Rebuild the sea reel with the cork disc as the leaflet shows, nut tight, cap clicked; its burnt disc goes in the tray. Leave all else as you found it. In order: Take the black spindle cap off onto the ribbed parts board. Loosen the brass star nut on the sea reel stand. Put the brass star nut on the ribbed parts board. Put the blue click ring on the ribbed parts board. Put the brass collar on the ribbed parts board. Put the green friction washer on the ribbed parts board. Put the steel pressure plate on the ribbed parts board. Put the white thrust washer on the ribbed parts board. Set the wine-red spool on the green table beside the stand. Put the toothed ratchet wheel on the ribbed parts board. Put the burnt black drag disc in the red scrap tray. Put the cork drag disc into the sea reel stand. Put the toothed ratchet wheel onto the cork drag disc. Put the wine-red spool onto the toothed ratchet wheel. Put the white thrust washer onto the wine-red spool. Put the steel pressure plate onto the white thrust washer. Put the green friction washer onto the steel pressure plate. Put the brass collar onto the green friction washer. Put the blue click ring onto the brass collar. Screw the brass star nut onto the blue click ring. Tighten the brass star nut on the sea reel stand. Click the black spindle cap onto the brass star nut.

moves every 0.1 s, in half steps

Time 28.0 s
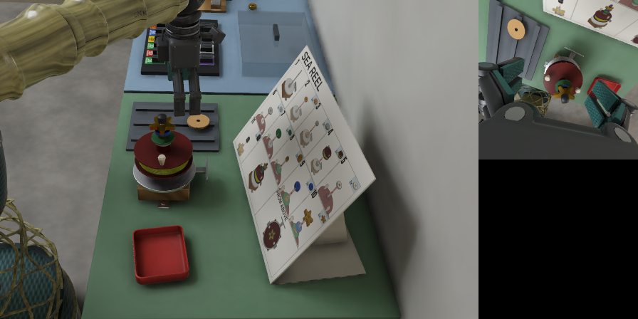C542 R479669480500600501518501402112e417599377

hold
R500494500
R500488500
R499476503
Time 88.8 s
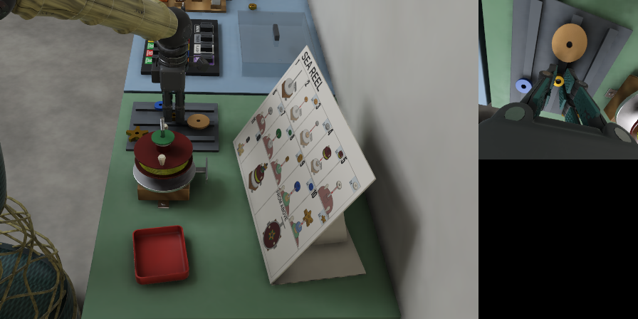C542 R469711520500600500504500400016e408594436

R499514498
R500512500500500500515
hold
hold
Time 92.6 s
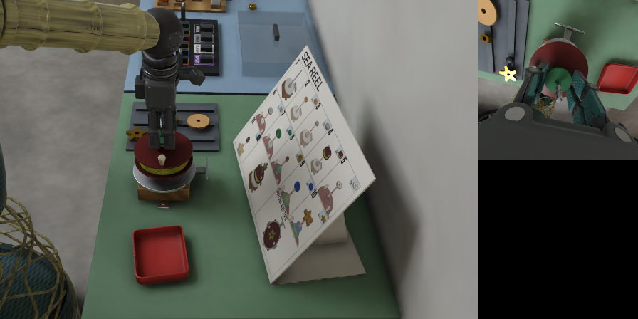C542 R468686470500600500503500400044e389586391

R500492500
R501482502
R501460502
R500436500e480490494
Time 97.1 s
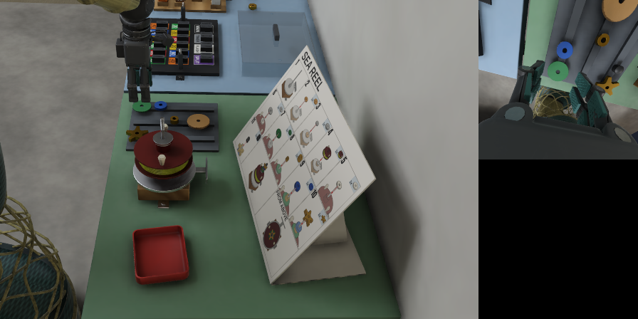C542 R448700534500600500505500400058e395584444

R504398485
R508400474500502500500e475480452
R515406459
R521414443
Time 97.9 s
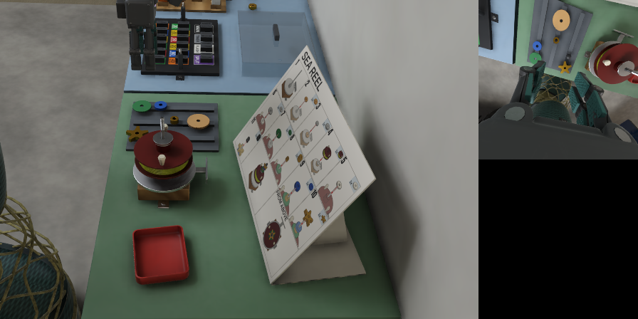C542 R455666511501600500504500400055e384577418

R533488400e495508428
R533494400498502501500e494508433
R533498400498502501497e495510434
R534500402e493512435
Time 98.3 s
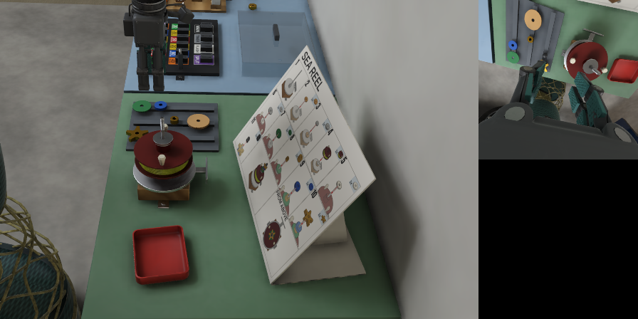C542 R463664488500600500503500400055e383579402

R530506410
R525516423
R517536449
R509558472e515514480
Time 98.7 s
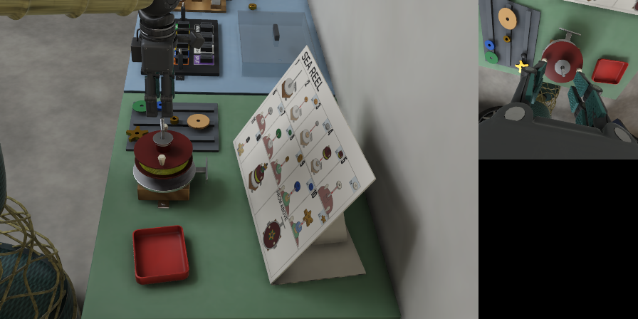C542 R468668472500600500503500400052e383582392

R504572489e522514490
R501576497e524514500
R500564500
R499544503
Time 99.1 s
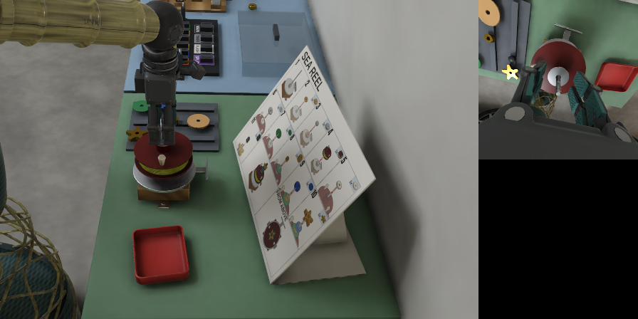C542 R469684470500600500503500400052e388586391

R498522501
R498508501
hold
hold
R500498500
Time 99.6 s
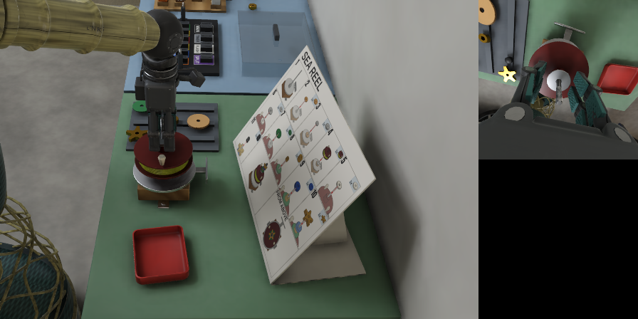C542 R469687470500600500503500400052e389586392

R499498498500500500480
hold
hold
hold
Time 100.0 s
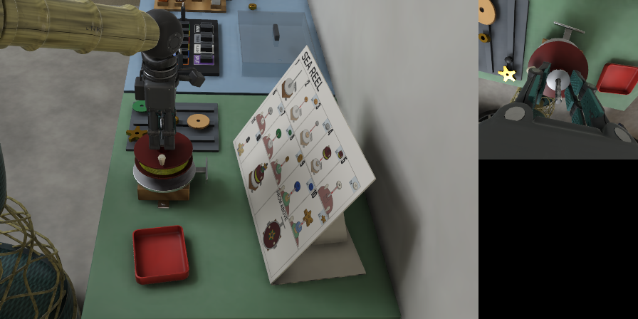C542 R468686470500600500503500400038e389586392

R500498500
R500488500500500500492
R500474500
R500448500
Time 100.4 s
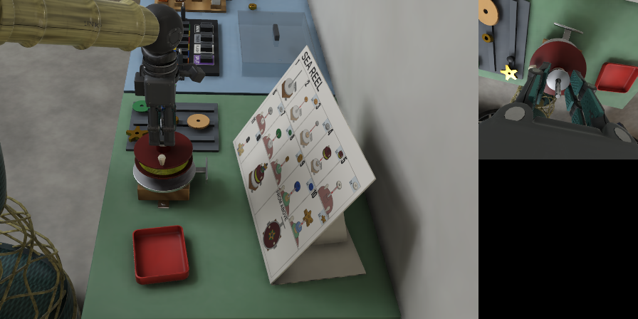C542 R468683470500600500503500400038e388585391

R501424502e477488493
R501410502e477488493
R501414506e479486503
R500436530e491488524
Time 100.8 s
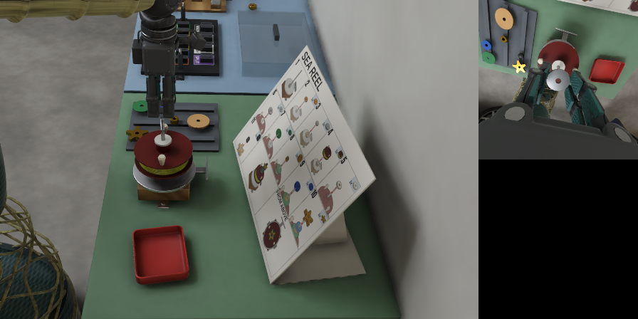C542 R469664471500600500503500400038e383582391

R502462558e506490543
R504488583e521494563
R503498601e528496573
R502502608e528500579
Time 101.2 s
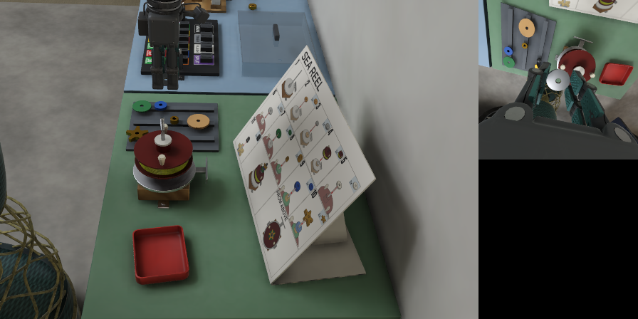C542 R469661490500600499503499400038e386581404

R503502606e526502578
R502508604e526506578
R504514603e527508577
R503528601e529514577
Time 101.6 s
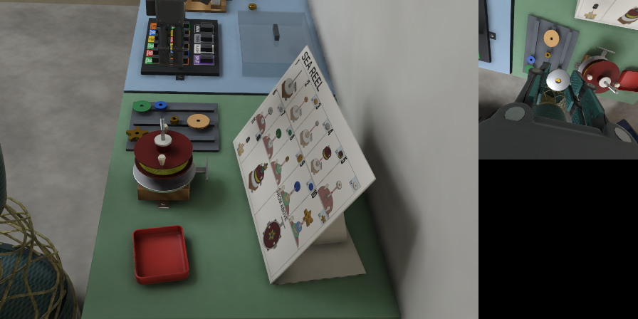C542 R470663513500600499503499400038e393582422

R502542595502498499500
R502558584
R501570572
R500586555e532528547
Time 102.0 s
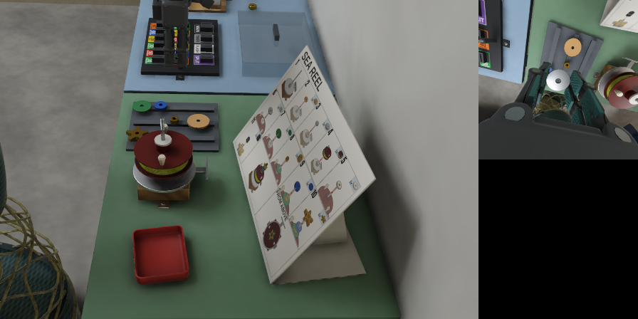C542 R470677531500600499504499400038e399586438

R500596539e536530537
R502602523
R500602511
R499598503
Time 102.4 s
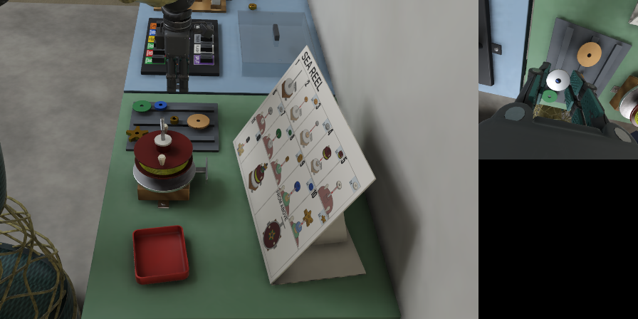C542 R471699536500600500504500400038e406593446

R498586501e527526512
R499562498e524524505
R499538498e522520495
R497516499e516512491
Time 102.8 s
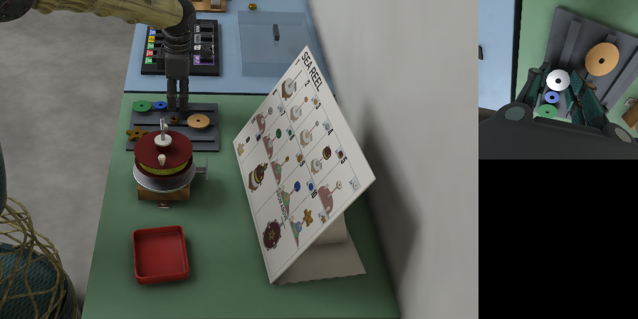C542 R470712536500600500504500400038e411598447

Re507504495
hold
hold
R502506499
R504512498
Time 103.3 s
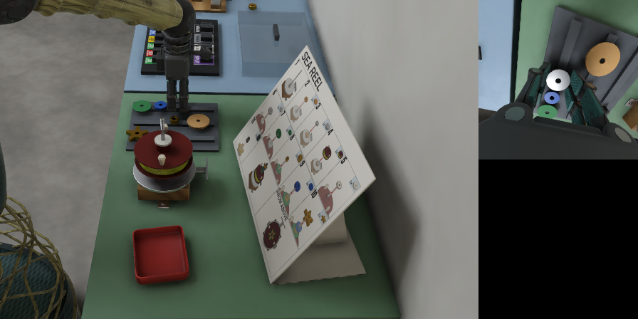C542 R471712535500600500504500400038e412599447

R502514499
R500510500500498500514
hold
R500502500500500500500
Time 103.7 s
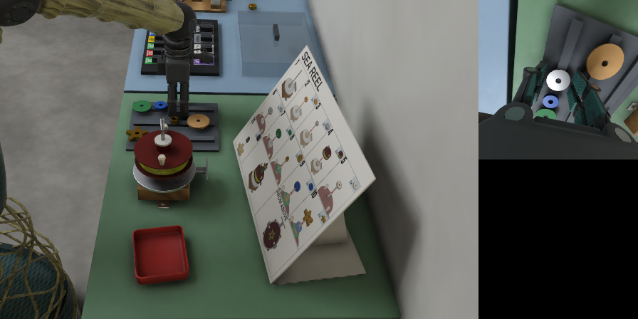C542 R471714535500600500505500400053e413600447

hold
R500498500
R498486501
R498470501
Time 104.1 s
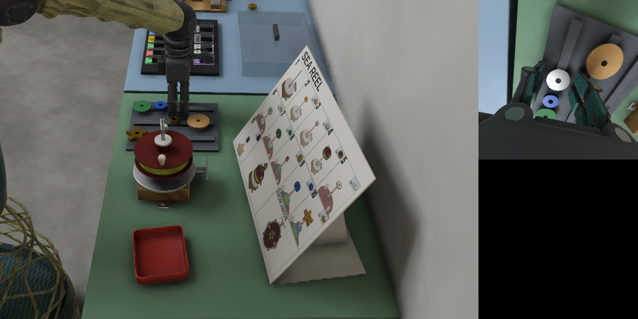C542 R471714535500600500505500400052e413599447

R500444500
R502422499
R500404496e474474476
R500398489e474472470
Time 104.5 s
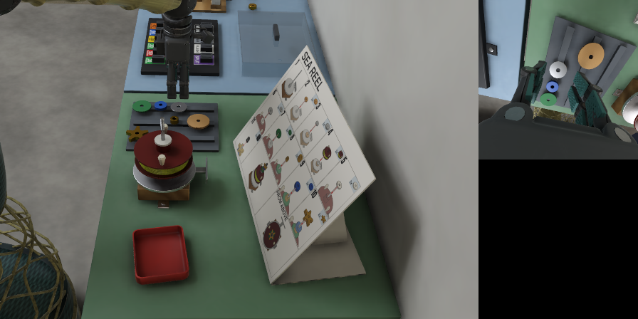C542 R471697535500600500505500400052e408594444

R499398478e470470467
R499402468e470470461
R498410451500502500500e469472450
R499422433500502500497
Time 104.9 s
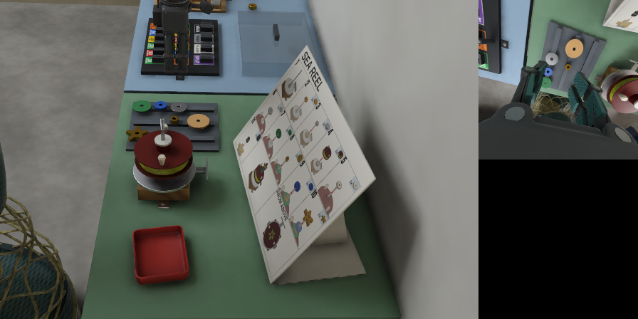C542 R470676528501600500504500400052e401587435

R498438416
R498452407
R498470400e474488420
R497482399e476494416
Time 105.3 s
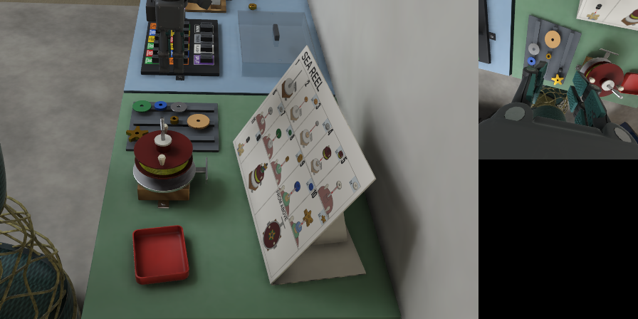C542 R470665508501600501504501400049e394583418

R497492394e475496417
R497496394498502501500e474498420
R496498397498502501497e473502423
R497502403
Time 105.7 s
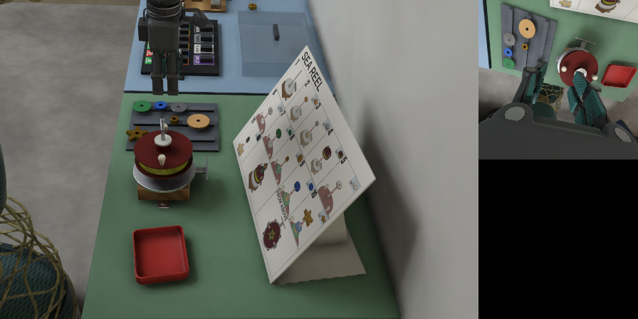C542 R469664485500600500503500400048e388583399

R497514418
R497530438
R500554465e508514473
R501572487
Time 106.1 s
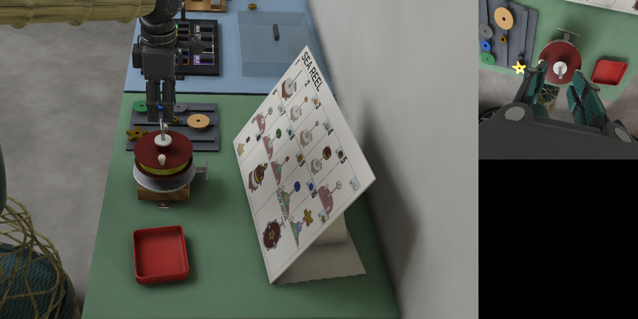C542 R468671471500600500503500400046e385584389

R501578497
R500570500
R498550501e520512500
R498534501
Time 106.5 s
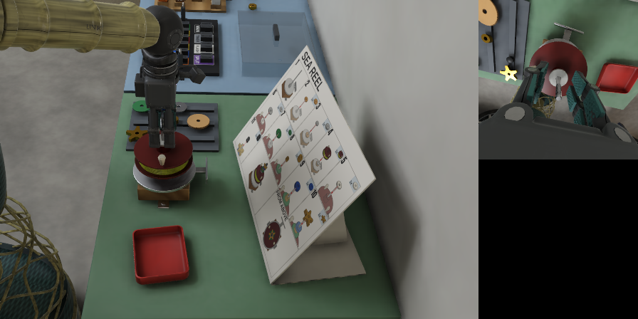C542 R469686470500600500503500400046e390587390

R500516500
hold
hold
hold
hold
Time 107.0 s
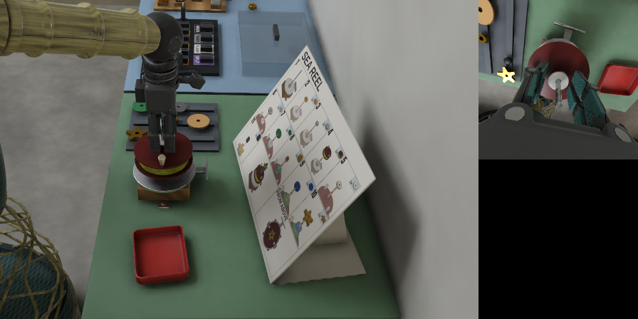C542 R469688470500600500503500400046e391588390

R500498500500500500480
hold
hold
hold
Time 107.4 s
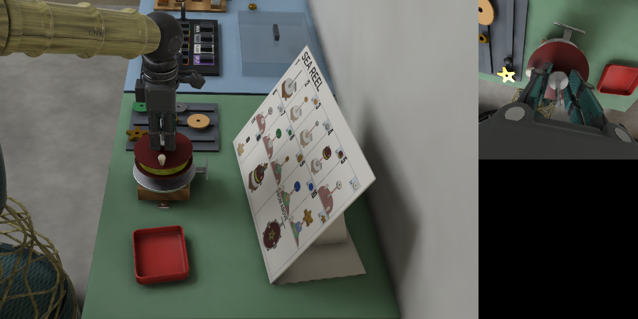C542 R469688470500600500503500400032e391588389

R498498501
R498488501500500500491
R500474500
R500450500
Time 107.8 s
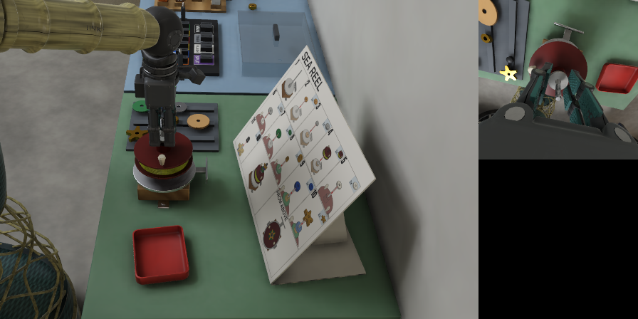C542 R469684470500600500503500400032e389587389

R500428500e476488495
R498412501e476486495
R500410504e477486502
R497430523
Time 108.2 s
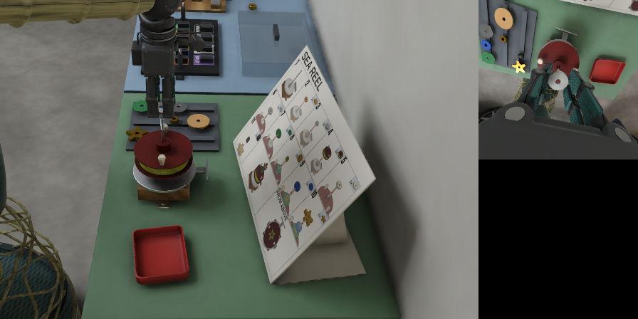C542 R468665471500600500503500400032e384584389

R492458547
R489482575
R485496594e517490564
R481508602e523494567
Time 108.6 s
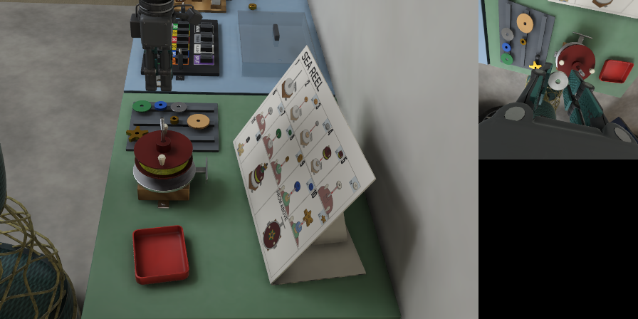C542 R465661488500600499503499400032e385581400

R483518601e522496569
R484530597e522500569
R484542592e523506568
R487560580e527510562
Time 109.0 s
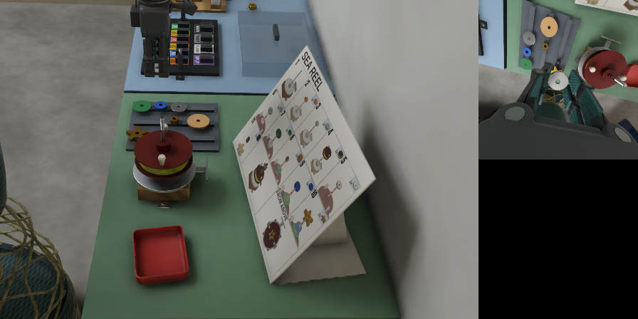C542 R462669509500600499503499400032e390581416

R489574568502498499500
R490586552
R492594536e534522538
R496602521
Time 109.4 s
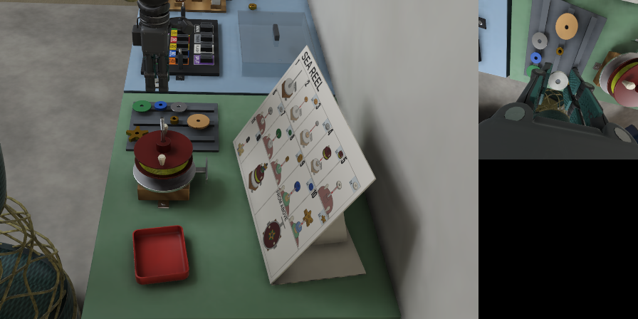C542 R460688519500600500504500400032e396584427

R499604512
R498596505
R498582501e531524517
R499560498e526520508
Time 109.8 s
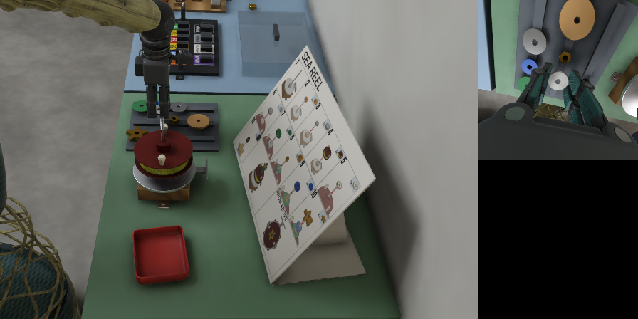C542 R460708520500600500504500400032e403589433

R499538498e514512507
R498516501e504504505
Re501500502
hold
hold
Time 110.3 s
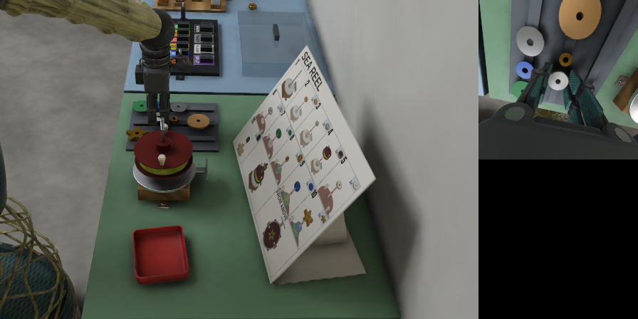C542 R460712520500600500504500400032e405591434

R500504500
R501510497
R501514497
R499512498500500500514
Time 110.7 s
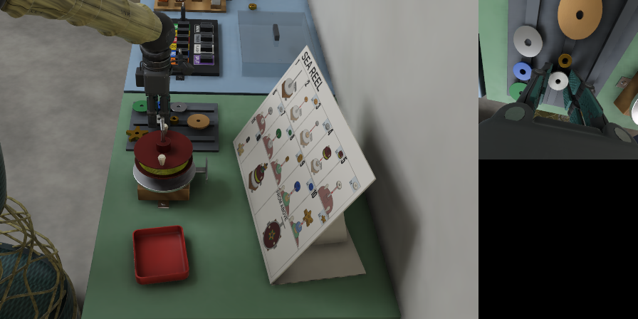C542 R460714520500600500504500400032e406592434

R500506500
hold
hold
R499498498
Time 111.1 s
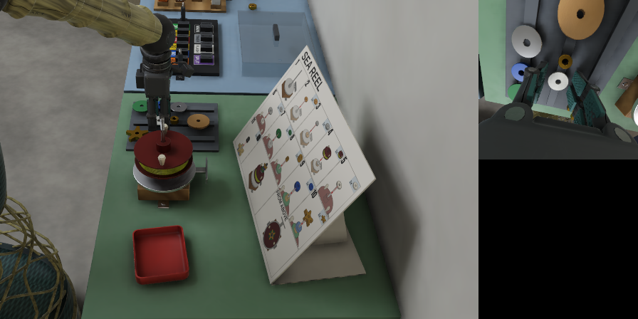C542 R460714520500600500504500400046e406592435

R500486500
R500470500
R500446500
R500422500
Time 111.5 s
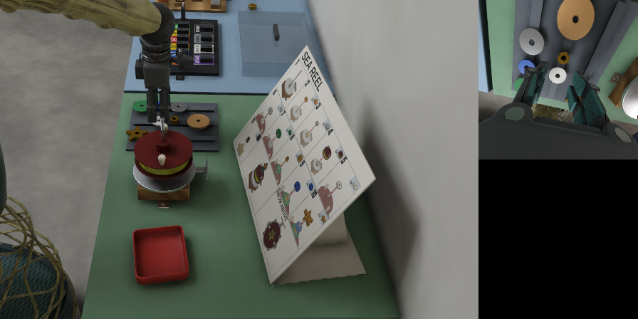C542 R460706520500600500504500400046e404590433

R501404497e472478471
R500398491e471478465
R504400479e469478464
R507402466e466480458
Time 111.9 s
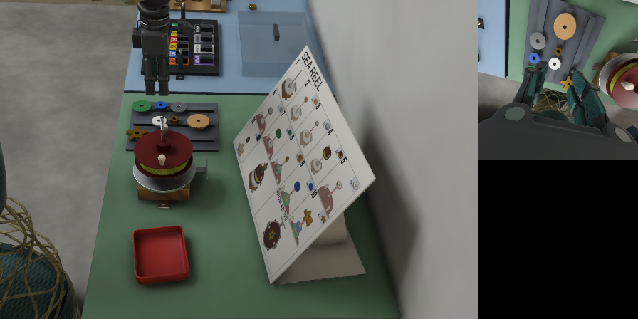C542 R461683516501600500504500400046e396584426

R509410450e469484450
R510422434501500502497e470486441
R515438419e474490435
R517454410498502501500e477496432
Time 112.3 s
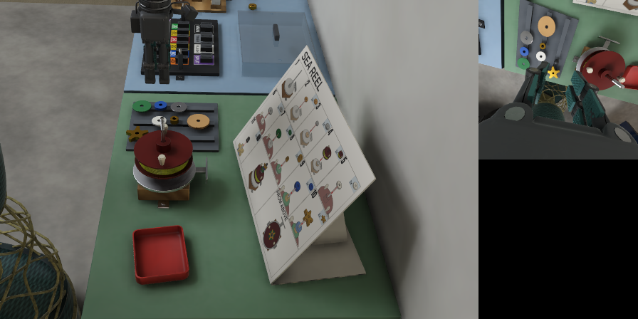C542 R463668501500600501504501400043e390581413

R518470401e479500428
R517482399e480504426
R516494401e483508431
R515504410e486510438
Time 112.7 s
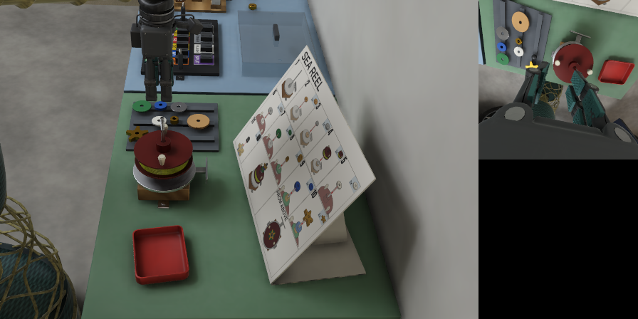C542 R467664479500600500503501400043e385582397

R513522431
R510542452
R504566479
R501580493e523516497
